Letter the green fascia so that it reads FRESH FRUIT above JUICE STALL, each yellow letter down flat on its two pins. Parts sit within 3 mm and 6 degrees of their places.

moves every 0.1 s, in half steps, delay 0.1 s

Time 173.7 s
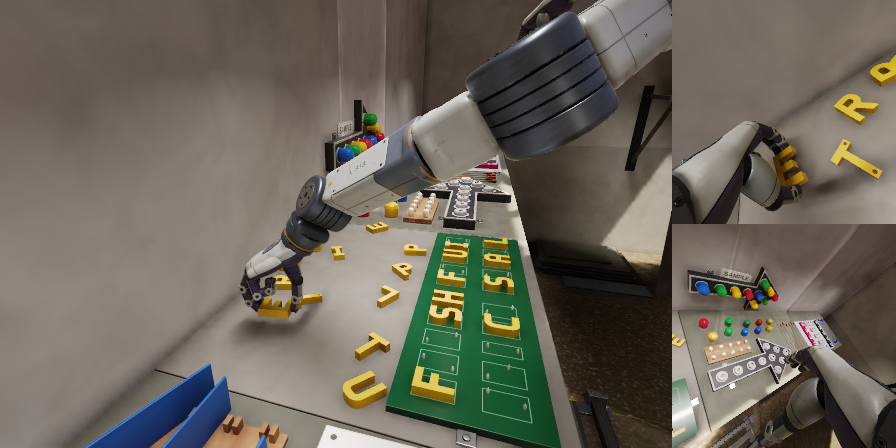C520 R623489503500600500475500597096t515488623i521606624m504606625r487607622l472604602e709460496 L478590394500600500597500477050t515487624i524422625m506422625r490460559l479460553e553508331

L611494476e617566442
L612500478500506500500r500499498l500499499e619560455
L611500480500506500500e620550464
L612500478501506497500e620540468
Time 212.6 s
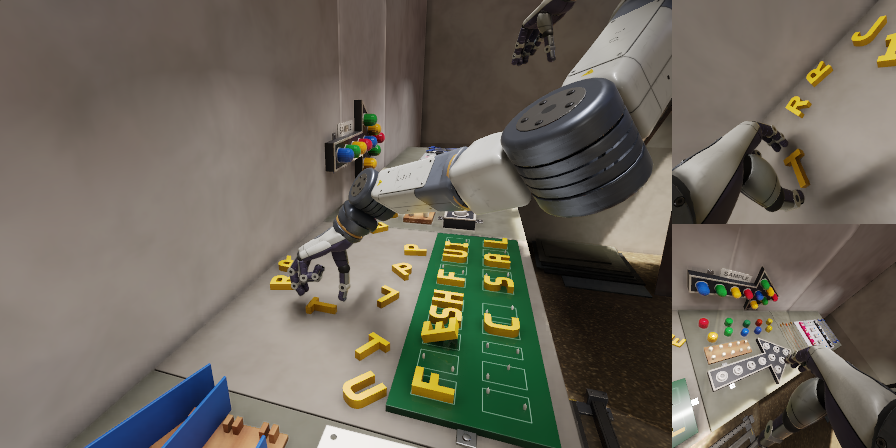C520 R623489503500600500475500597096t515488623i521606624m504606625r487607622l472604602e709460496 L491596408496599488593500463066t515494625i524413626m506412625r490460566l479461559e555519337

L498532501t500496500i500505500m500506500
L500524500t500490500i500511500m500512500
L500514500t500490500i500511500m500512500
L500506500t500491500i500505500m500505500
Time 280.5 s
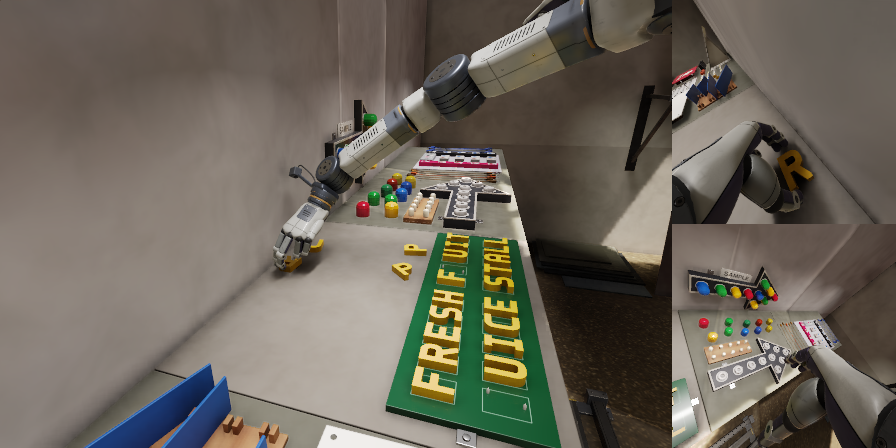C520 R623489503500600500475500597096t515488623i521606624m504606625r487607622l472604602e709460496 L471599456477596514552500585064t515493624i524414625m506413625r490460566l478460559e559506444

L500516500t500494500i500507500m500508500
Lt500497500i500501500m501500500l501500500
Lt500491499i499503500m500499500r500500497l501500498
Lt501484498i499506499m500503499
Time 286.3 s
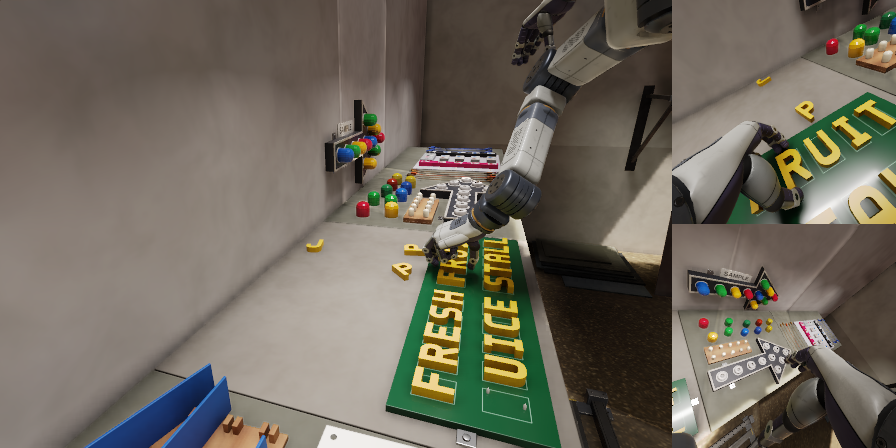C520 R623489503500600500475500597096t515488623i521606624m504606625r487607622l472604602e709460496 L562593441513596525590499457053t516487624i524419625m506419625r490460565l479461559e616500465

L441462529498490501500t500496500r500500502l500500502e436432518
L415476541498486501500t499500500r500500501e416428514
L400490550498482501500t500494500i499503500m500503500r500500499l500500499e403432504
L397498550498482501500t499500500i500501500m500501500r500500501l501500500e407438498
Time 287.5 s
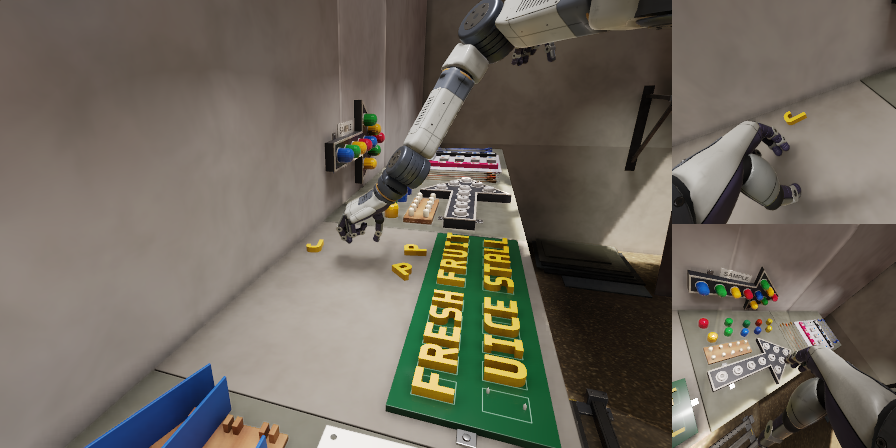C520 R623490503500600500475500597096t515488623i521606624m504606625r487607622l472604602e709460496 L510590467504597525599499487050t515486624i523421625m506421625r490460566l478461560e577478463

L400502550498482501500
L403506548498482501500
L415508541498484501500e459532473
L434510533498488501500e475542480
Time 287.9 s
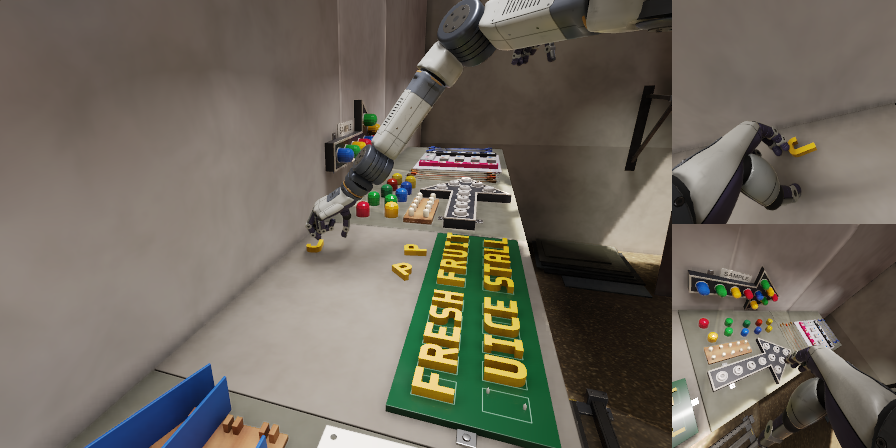C520 R623489503500600500475500597096t515488623i521606624m504606625r487607622l472604602e709460496 L490591478501597524600499500050t515486624i523421625m506421625r490460566l478461560e566481457

L451512523498492501500e484542484
L464514518501494502500e489538485
L478514510501496502500e495534491
L489508504e498520497
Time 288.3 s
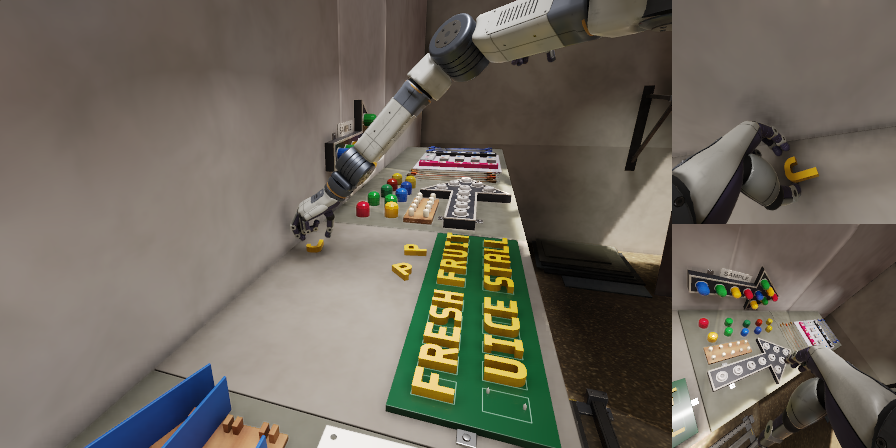C520 R623489503500600500475500597096t515488623i521606624m504606625r487607622l472604602e709460496 L484593481500597524600500503050t515486624i523421625m506421625r490460566l478461560e563488454

L497502502500498500500e503508501
Le504504502
L501500502
hold
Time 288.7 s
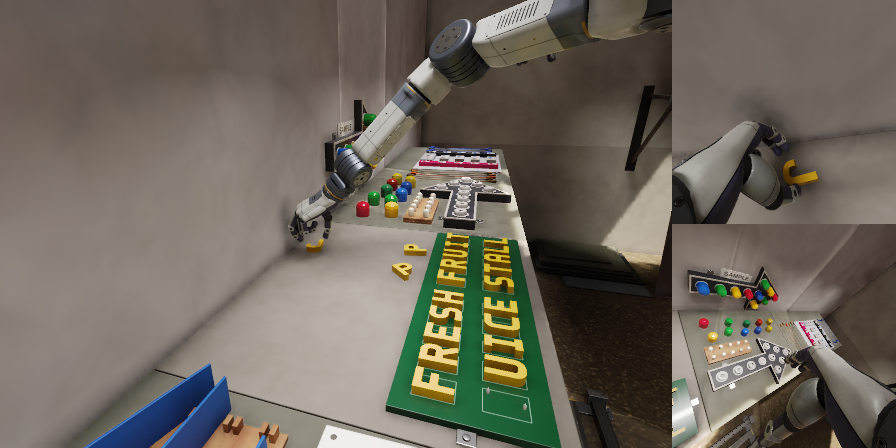C520 R623489503500600500475500597096t515488623i521606624m504606625r487607622l472604602e709460496 L483593481499597524600500504050t515486624i523421625m506421625r490460566l478461560e563489454

hold
L500514500
L501526502500502500500
L501534502
L501532502t500494500i500506500m500506500
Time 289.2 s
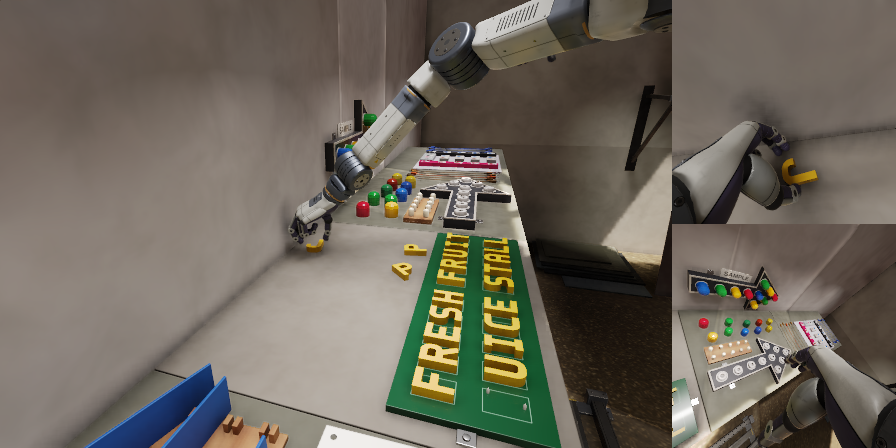C520 R623489503500600500475500597096t515488623i521606624m504606625r487607622l472604602e709460496 L483597481499597524600500503050t515486624i523421625m506421625r490460566l478461560e563492452

L500524500t500488500i500512500m500512500e507532496
L500516500t500495500i500505500m500506500e511524499
Lt501494499i500502499m500502499r500500499l501500499e507512500
Lt501490498i500503499m500502499r500500497l501500497e499502498
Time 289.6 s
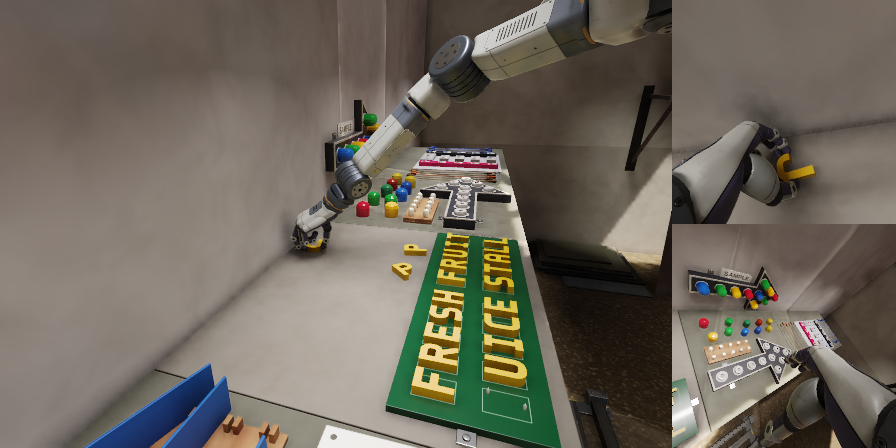C520 R623489503500600500475500597096t515488623i521606624m504606625r487607622l472604602e709460496 L483600481499597524600500503037t515480625i524428626m506428625r490460566l478461560e563497452

Lt501485497i499506499m500505498
L498502501500500500500t501487497r500500497
Li499507499m500507499r500500497l501500497
L500498500
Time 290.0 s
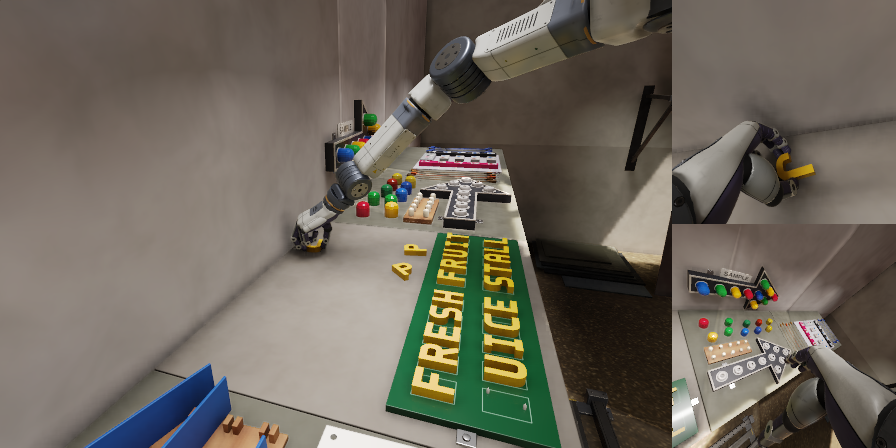C520 R623489503500600500475500597096t515488623i521606624m504606625r487607622l472604602e709460496 L483601481499597524600500503034t515477624i523428625m506428624r490460563l479461557e563497452

L500488500t501487498r500500497
L500484500t500489498m500505499r500500497l500500498
Lt500491499i500505499m500504499l500500498
L500494500r500499497l500500498
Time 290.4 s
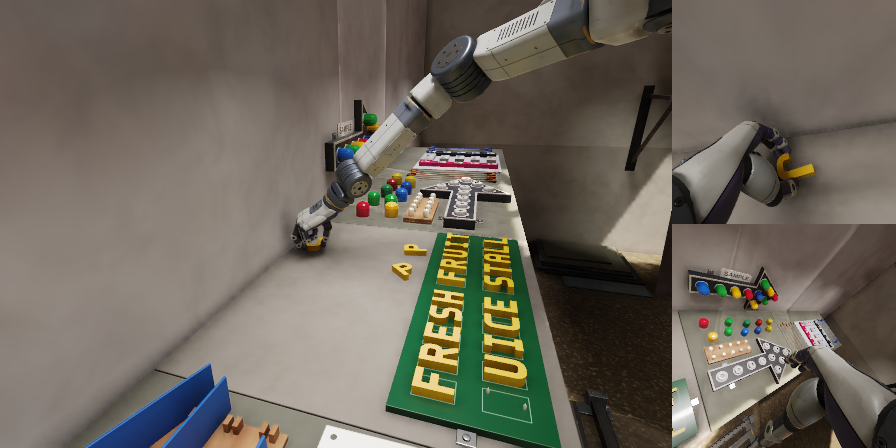C520 R623489503500600500475500597096t515488623i521606624m504606625r487607622l472604602e709460496 L483599481499597524600500503034t515478624i524428625m506428625r490460559l479461554e565496453

Ll500499498
hold
L500500500
L500490500r500499499l500499499
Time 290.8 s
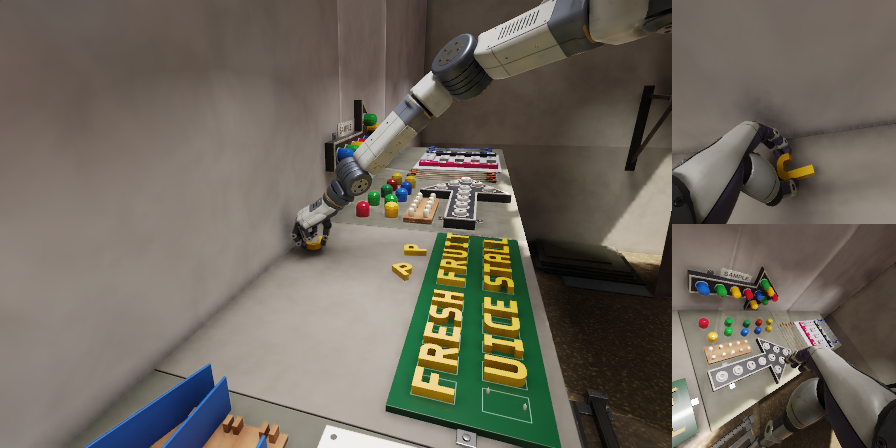C520 R623489503500600500475500597096t515488623i521606624m504606625r487607622l472604602e709460496 L483598481499597524600500503034t515478625i524429625m506428625r490459557l479460552e565495453

L503478498
L510464485500496500500e542490529
L520456466500490500500t501490498r499499499l500499500
L536462438500482500500
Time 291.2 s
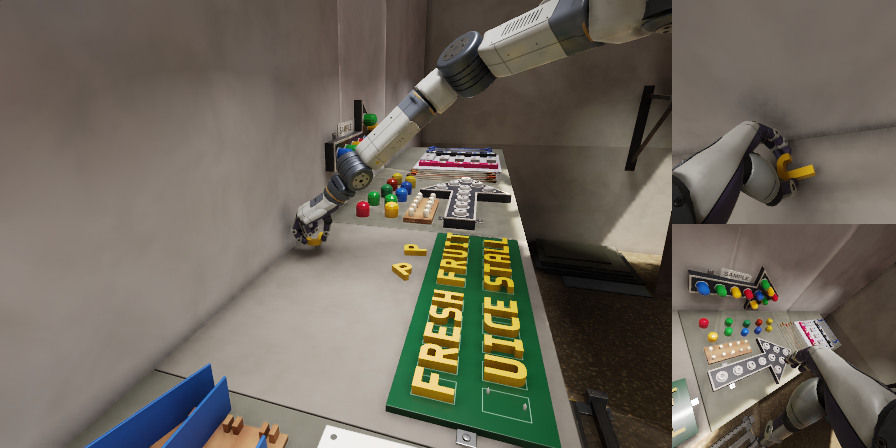C520 R623489503500600500475500597096t515488623i521606624m504606625r487607622l472604602e709460496 L485591477499597524600500507034t515478624i524429625m506428625r490458556l478458551e571493458

L550474414500474500500
L559490397498470501500t501489497i499505499m500505498r500499500
L560496392500470500500t502488497i499506499m500506498e563506522
L560500392500470500500t502486497i499507499e541492516
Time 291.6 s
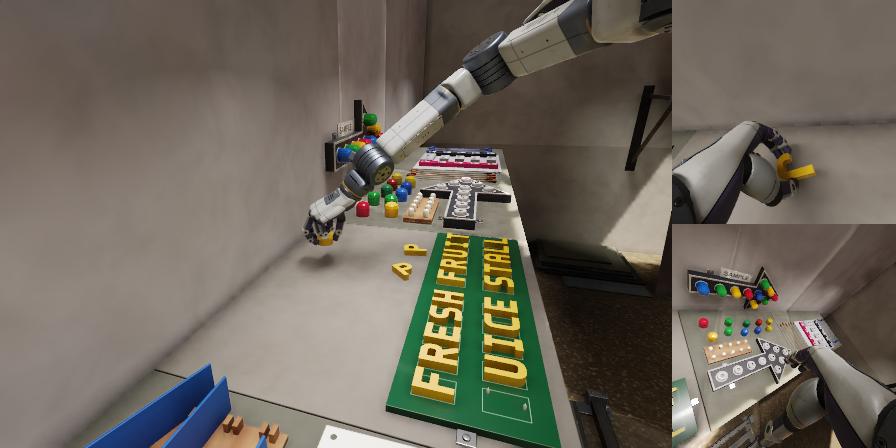C520 R623489503500600500475500597096t515488623i521606624m504606625r487607622l472604602e709460496 L495589460494597524597500523034t515478624i524429625m506428625r490457556l478458551e586494463

L560500392500470500500e525484511
L560500392499468498500e511480507
L560502392499470498500e503478505
L560502392499468498500t501491499i499505499m500504499r500500499e492478502
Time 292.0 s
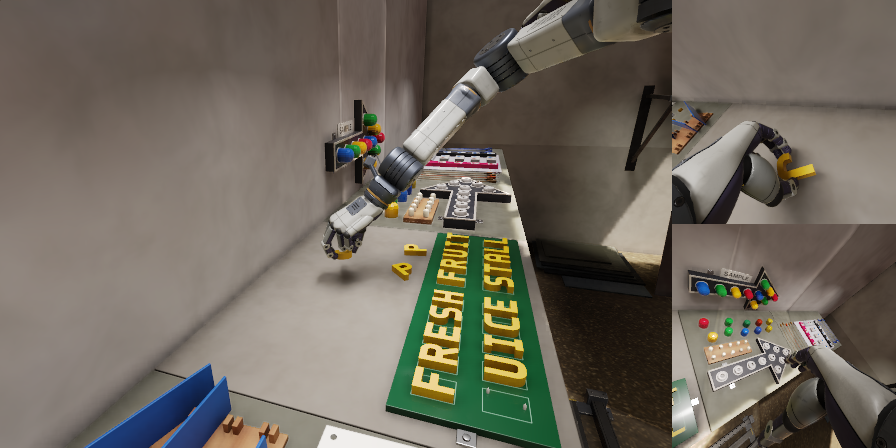C520 R623489503500600500475500597096t515488623i521606624m504606625r487607622l472604602e709460496 L506589439490597522590500543034t515477624i524428625m507428625r490457556l478458551e590491465

L560500395500470500500e488484500
L561500394500468500500e493494500
L561500394500470500500
L560500395499470498500
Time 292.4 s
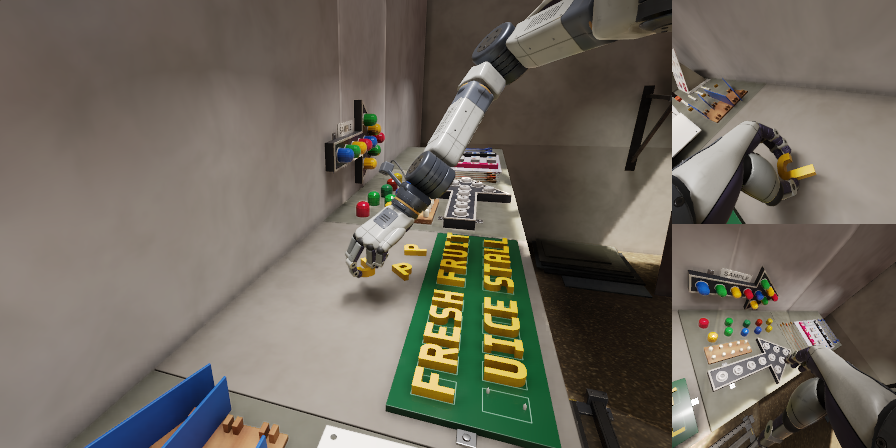C520 R623489503500600500475500597096t515488623i521606624m504606625r487607622l472604602e709460496 L517589419485597520580500560034t515478625i524428625m507429625r490457556l478458551e589490465

L561500394499470498500
L560500395500468500500
L561500394500468500500e479524487
L560500395500470500500
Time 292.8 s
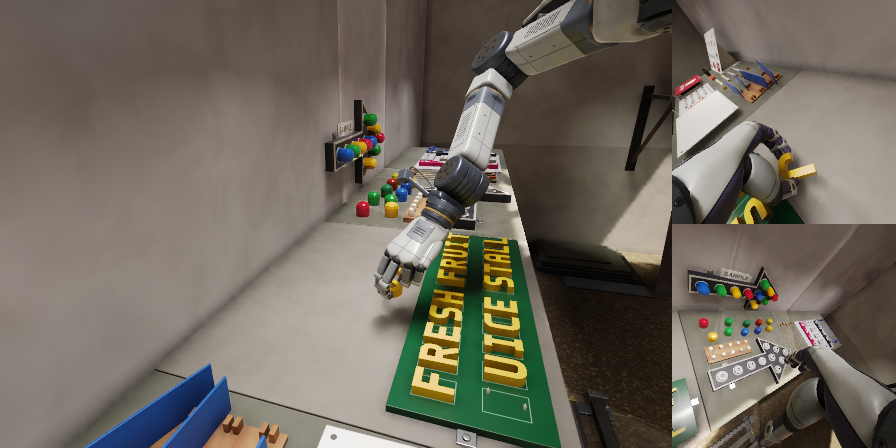C520 R623489503500600500475500597096t515488623i521606624m504606625r487607622l472604602e709460496 L529589396481597516564500577034t515478625i524428625m507429625r490457556l478458551e588495464

L559500393499470498500
L560500395501470497500e475544477
L560500395502468499500e493562476
L561500394500470500500e516582472
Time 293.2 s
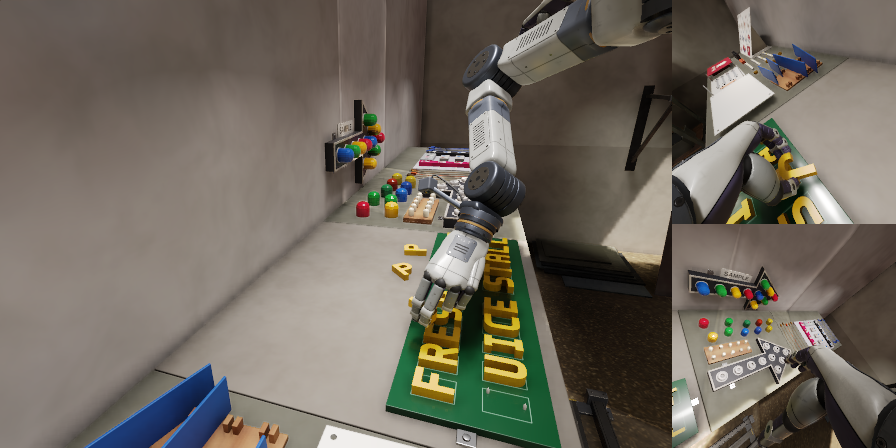C520 R623489503500600500475500597096t515488623i521606624m504606625r487607622l472604602e709460496 L539589378479597513550499587034t515478625i524428625m507429625r490457556l478458551e583503460

L561500394500470500500e531594466
L561502394499470498500e538598458
L559506397500470500500t500491498e543598450
L551510408500472500500e545590449
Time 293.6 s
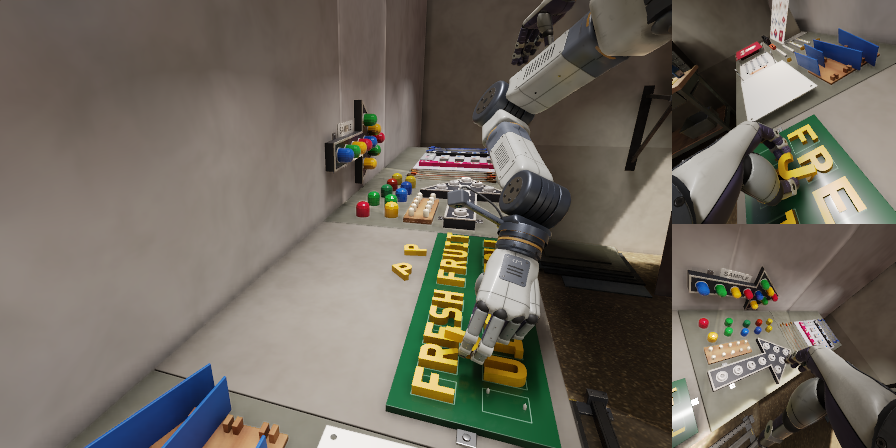C520 R623489503500600500475500597096t515488623i521606624m504606625r487607622l472604602e709460496 L550589357477597509531499595034t515478625i524428625m507429625r490457556l478458551e590522452

L543512422500476500500e543576450
L529518446499484498500e537556460
L518520467499490498500e528536472
L508516486500496500500e515518487
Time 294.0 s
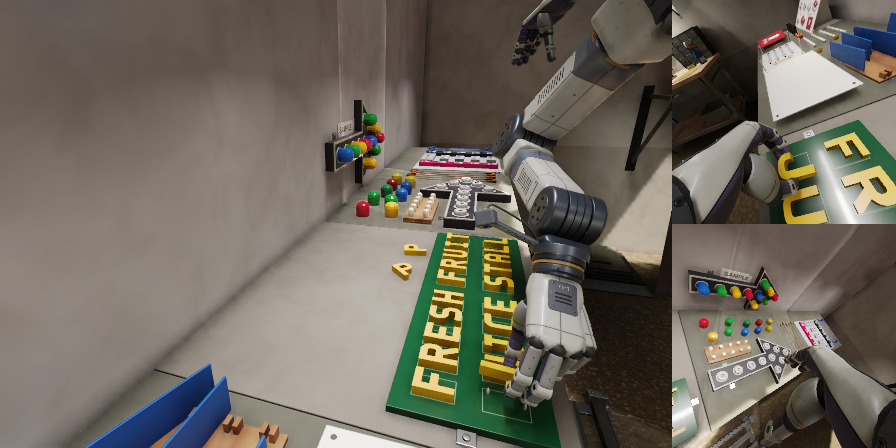C520 R623489503500600500475500597096t515488623i521606624m504606625r487607622l472604602e709460496 L557593345476597506520499598034t515478624i524428625m507429625r490457556l478458551e597533444

hold
hold
hold
L500502500499496498500
L501506497499494498500e497498502
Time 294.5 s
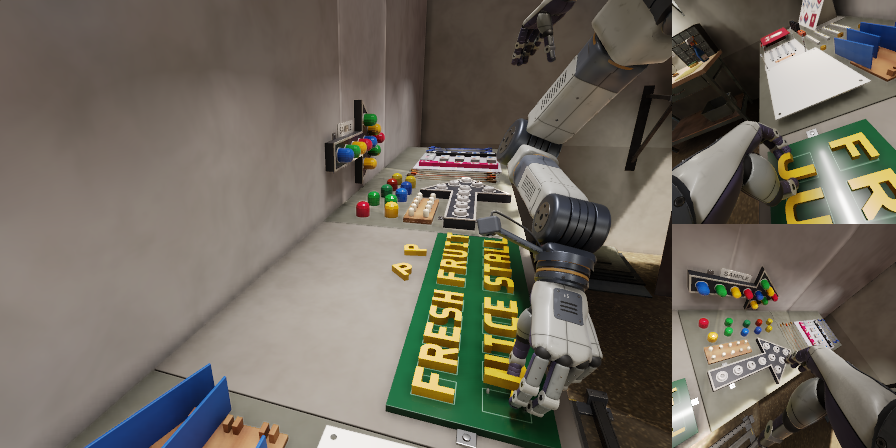C520 R623489503500600500475500597096t515488623i521606624m504606625r487607622l472604602e709460496 L557593345476597506519499598034t515478624i524428625m507429625r490457556l478458551e598534443

L502510499
L502512499500498500500
L500510500
L500510500
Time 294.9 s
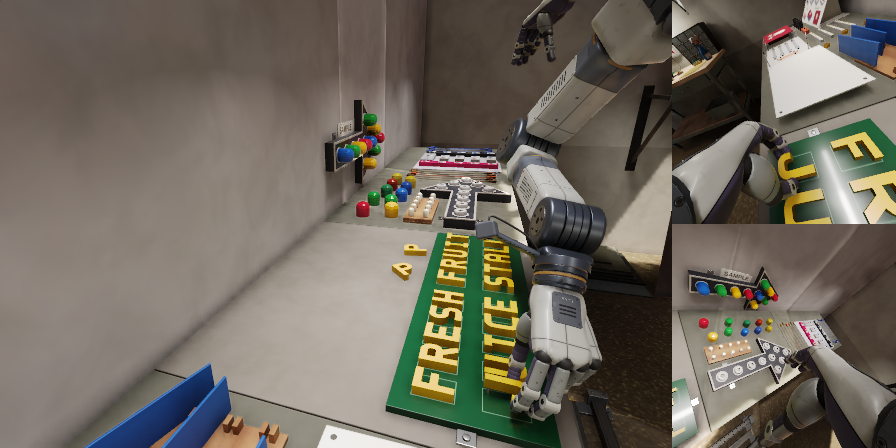C520 R623489503500600500475500597096t515488623i521606624m504606625r487607622l472604602e709460496 L557595345477597505516499599034t515478624i524428625m507429625r490457556l478458551e598534443

L500512500
L500514500e511506496
L500514500
L500514500
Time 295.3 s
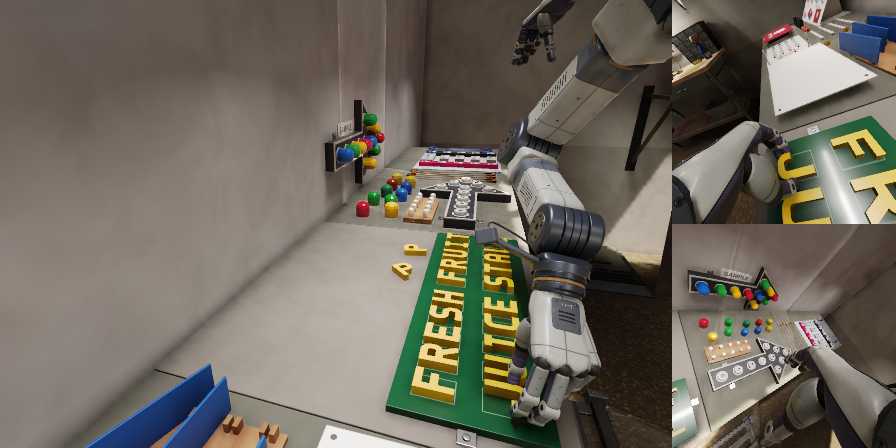C520 R623489503500600500475500597096t515488623i521606624m504606625r487607622l472604602e709460496 L557598344476597504516499599034t515478624i524428625m507429625r490457556l478458551e599535443

hold
Lt501488498i499506499
Lt501486497
Li499507499m499503500
hold
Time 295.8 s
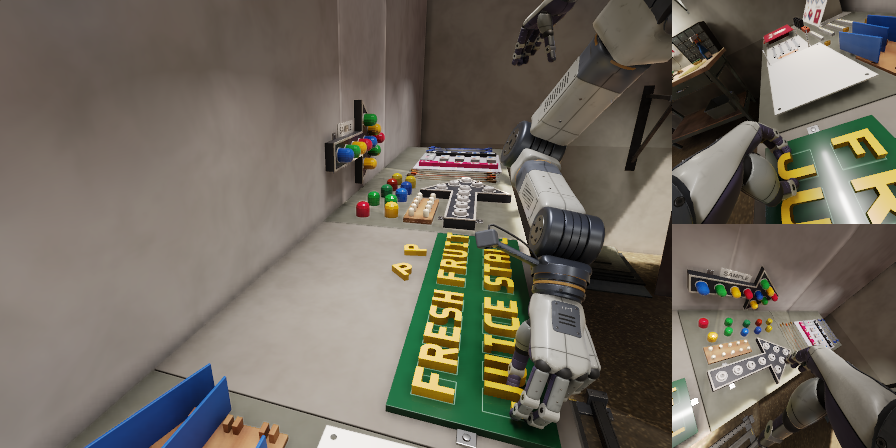C520 R623490503500600500475500597096t515488623i521606624m504606625r487607622l472604602e709460496 L557598344476597504516500599033t515478624i524429625m506430624r490457556l478458551e600535442

Lt501493499i500503499m500502500
L500506500t500501500i500500499m501500500
L500504500t500503500i500498500m500498500
L499502498t500504500i500496500m500495500
Lt500504500i500496500
L499500498
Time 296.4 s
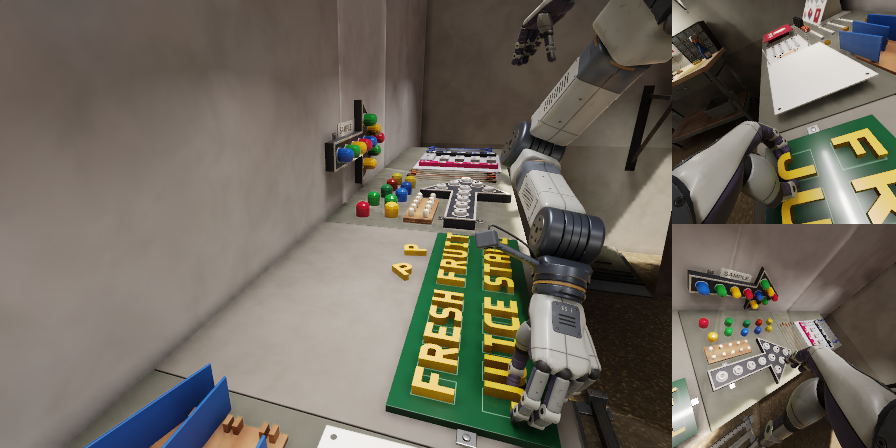C520 R623489503500600500475500597096t515488623i521606624m504606625r487607622l472604602e709460496 L557598344476597504516499599038t515480624i524426625m507428624r490457556l478458551e599536442

L497490499t500503500i500498500m500497501
L497472499t500504500m500497501e479488507
L488450495t500514500i500489501m500488501r500501502l500500502e461482508
L477436488t500523500i500477500m500477500r500502506l501502505
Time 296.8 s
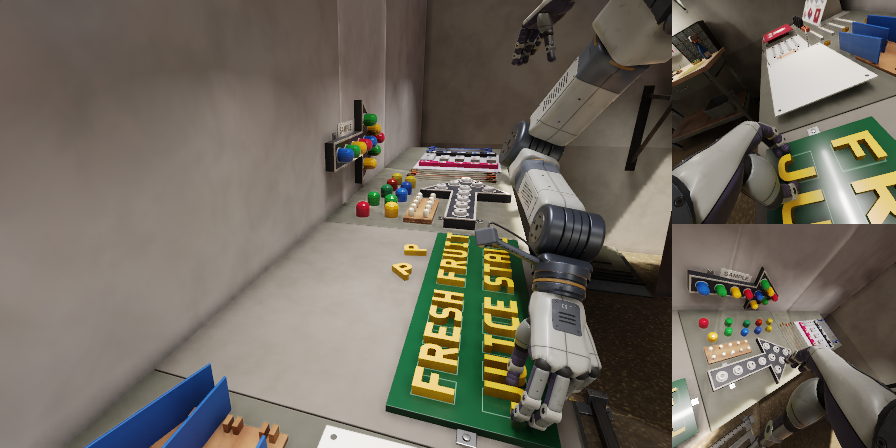C520 R623489503500600500475500597096t515488623i521606624m504606625r487607622l472604602e709460496 L556593344476597505516499599049t515486624i524421625m507422625r490457556l478458551e596534443

L461428481t500525499i500475499m500472500r500501505l501503505
L452422477t500518498i499484499r500501503l501502505
L448420474r500502503l500500503
L448422474i500496499r500502503l500500502
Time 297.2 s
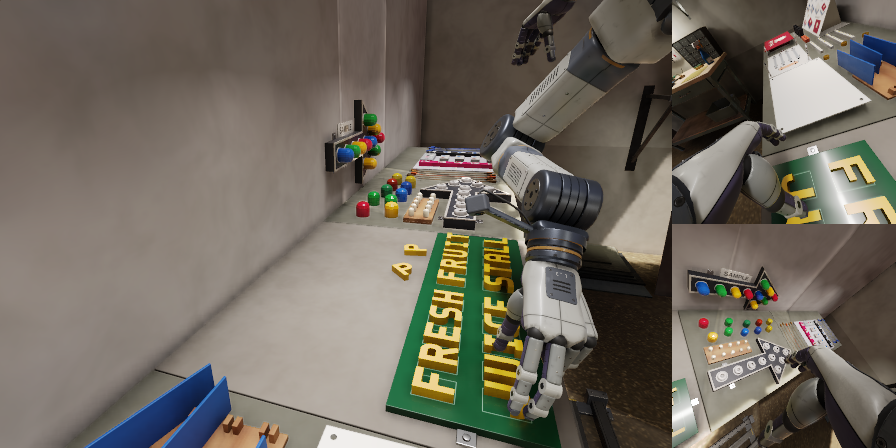C520 R623489503500600500475500597096t515488623i521606624m504606625r487607622l472604602e709460496 L549581340477597505516499599096t515510623i524397625m507395625r490459561l479461557e584531441

L452430477r500501503l500500502
L459440480
L470456485r500499502
L483478491
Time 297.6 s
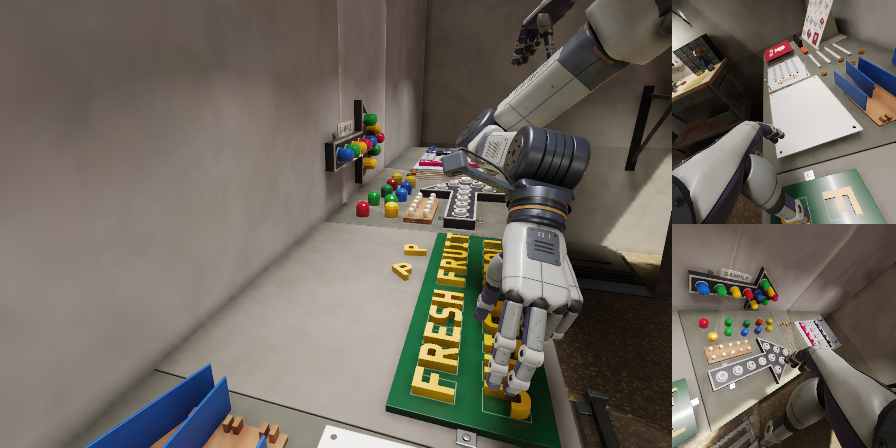C520 R623489503500600500475500597096t515488623i521606624m504606625r487607622l472604602e709460496 L541568336477597505516499599096t515512623i524394624m507394625r490461565l478461559e573529437

hold
L500500500
hold
hold
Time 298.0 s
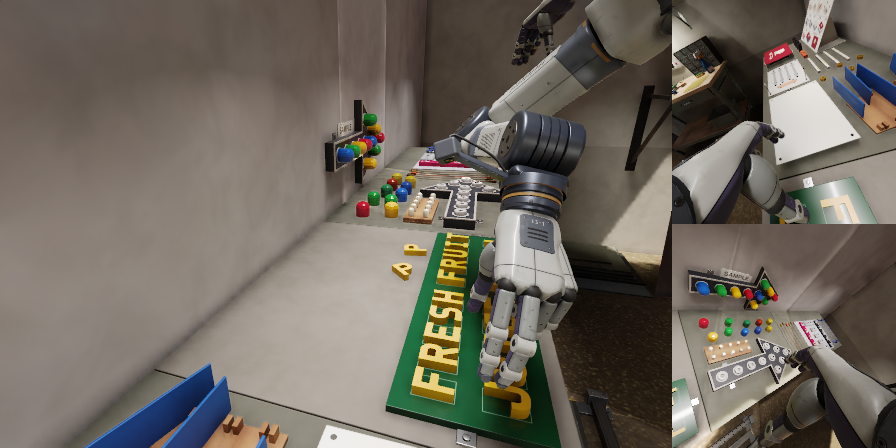C520 R623489503500600500475500597096t515488623i521606624m504606625r487607622l472604602e709460496 L539566336476597505516499599096t515512623i524394624m507394625r490460566l478461559e572528437

hold
hold
hold
hold
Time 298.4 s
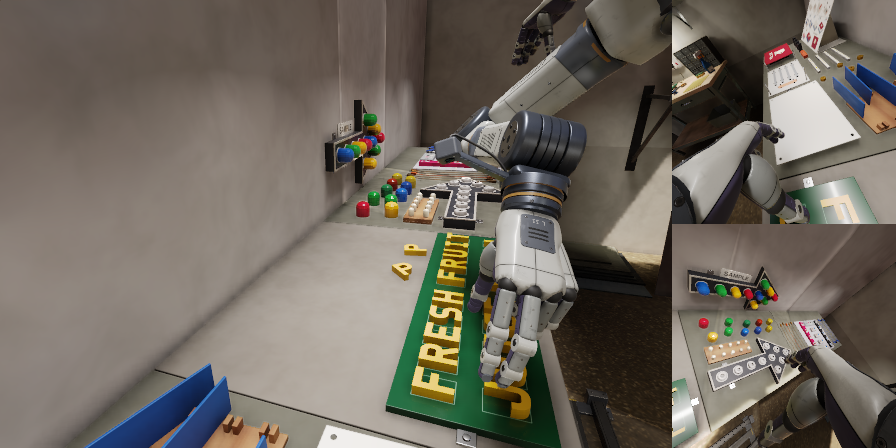C520 R623489503500600500475500597096t515488623i521606624m504606625r487607622l472604602e709460496 L540566336476597505516499599096t515512623i524394624m507394625r490460566l478461559e572529437

hold
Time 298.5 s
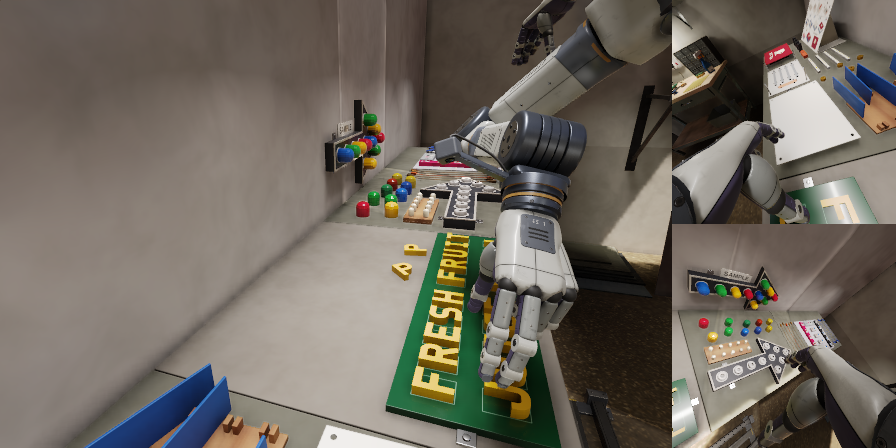C520 R623489503500600500475500597096t515488623i521606624m504606625r487607622l472604602e709460496 L540566336476597505516499599096t515512623i524394624m507394625r490460566l478461559e572529437

hold
hold
hold
hold
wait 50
done
